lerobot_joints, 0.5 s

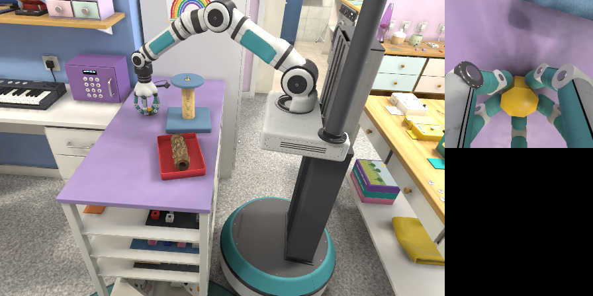R joints 9 54 72 0 54 -77, 711 -107 821, 0 0 -100, 39 92 0, 33, tips 0 -25 146, 23 -7 146, 14 20 146, -14 20 146, -22 -7 145. Torso joints 641. Base. Camera 153 1020 1505, 14 -80 -59, -98 -20 4
{"j1.pos": 9.4, "j2.pos": 54.3, "j3.pos": 72.0, "j4.pos": 0.1, "j5.pos": 53.8, "j6.pos": -76.6, "grip.pos": 21, "thumb_x.pos": 0.0, "thumb_y.pos": -24.9, "thumb_z.pos": 146.0, "index_x.pos": 22.8, "index_y.pos": -7.3, "index_z.pos": 145.8, "middle_x.pos": 14.0, "middle_y.pos": 20.2, "middle_z.pos": 145.6, "ring_x.pos": -14.1, "ring_y.pos": 19.8, "ring_z.pos": 145.7, "little_x.pos": -22.3, "little_y.pos": -7.3, "little_z.pos": 145.4, "t1.pos": 641.2, "forward.pos": 0.0, "left.pos": 0.0, "turn_left.pos": 0.0}

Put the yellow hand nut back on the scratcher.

{"j1.pos": 9.5, "j2.pos": 46.0, "j3.pos": 74.0, "j4.pos": 0.0, "j5.pos": 60.1, "j6.pos": -81.4, "grip.pos": 12, "thumb_x.pos": 0.0, "thumb_y.pos": -9.7, "thumb_z.pos": 138.8, "index_x.pos": 2.7, "index_y.pos": -1.3, "index_z.pos": 134.7, "middle_x.pos": 3.0, "middle_y.pos": 2.2, "middle_z.pos": 134.6, "ring_x.pos": -2.2, "ring_y.pos": 1.8, "ring_z.pos": 134.7, "little_x.pos": -3.2, "little_y.pos": -1.3, "little_z.pos": 135.3, "t1.pos": 641.2, "forward.pos": -0.1, "left.pos": 0.2, "turn_left.pos": 0.0}
